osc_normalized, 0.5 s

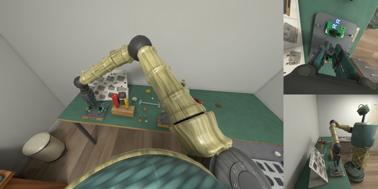R 784 129 97, -1 -1 -100, -85 52 0, 20. Base. Head -24 44. Camera 125 -34 724, 66 -30 -69, -41 -91 0

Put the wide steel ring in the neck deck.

[-0.005, 0.002, -0.187, 0.000, 0.000, 0.000, 1.00, 0.000, 0.000, 0.000, 0.000, 0.000]
